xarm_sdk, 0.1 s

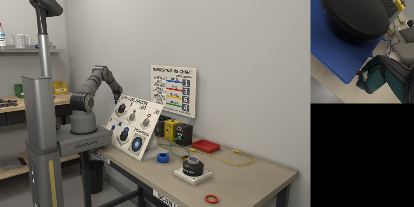R 471 271 41, 0 39 -92, -4 -92 -39, 0, tips 13 33 91, 16 44 93, 5 38 53. Base. Camera -484 -1226 531, 64 74 -21, 76 -65 0
arm.set_servo_cartesian([470.9, 270.6, 40.9, -157.1, 0.9, -2.2])
arm.set_gripper_position(0)
arm.move_thumb(12.7, 32.5, 91.0)
arm.move_index(15.6, 44.4, 92.8)
arm.move_middle(5.2, 37.7, 52.6)
base.move(0.0, 0.0, 0.0)

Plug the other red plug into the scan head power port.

arm.set_servo_cartesian([468.4, 270.4, 41.3, -157.1, 0.9, -2.1])
arm.move_thumb(18.1, 53.1, 76.0)
arm.move_index(20.8, 24.3, 75.7)
arm.move_middle(5.2, 37.7, 52.7)
base.move(0.1, 0.2, 0.0)
